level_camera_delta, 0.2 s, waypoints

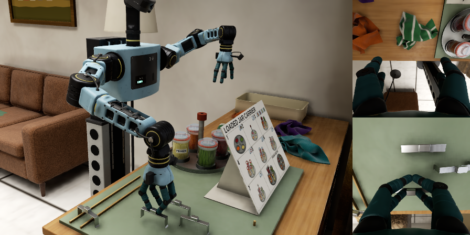R -37 539 822, 0 100 0, 85 0 -53, 0, tips 18 -4 131, 19 9 131, -19 17 131, -19 -18 131. L 245 302 1585, 0 100 0, -52 0 -86, 112, tips 19 66 131, 19 -66 131, -19 -66 131, -19 66 131. Base. Camera 611, 1 31 95, 100 -3 0

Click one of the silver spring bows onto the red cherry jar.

R500508500500500499500t500501499i500496498m500496499r500504499 L500500500 B500500500
